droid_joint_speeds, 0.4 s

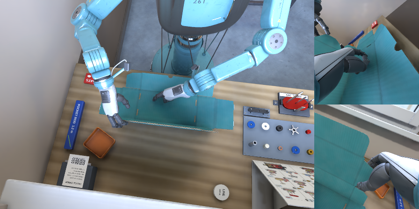R joints 22 53 1 112 54 -70 40, 530 -362 174, 15 37 -92, 97 -25 5, 49, tips 15 15 125, 22 77 126, 4 79 125. L joints 63 -2 -86 69 68 -38 -17, 430 -186 1, 1 -15 -99, -13 98 -15, 0, tips 33 -78 95, 30 -109 122, 5 -40 64. Torso joints 267. Base. Camera 785 -275 969, -33 4 -94, 11 99 0

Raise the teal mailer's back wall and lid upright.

[-0.90, -0.23, 0.80, 0.16, 0.70, 0.35, -0.36, 0.50, 0.000, 0.000, 0.000, -0.002, 0.000, -0.001, 0.000, 0.000, 0.000, 0.00, 0.00, 0.00, 0.00, 0.00, 0.00, 0.00, 1.00, 0.000, 0.000, 0.000, 0.000, 0.000, 0.000, 0.000, 0.000, 0.000, 0.000, 0.000, 0.000, 0.000]
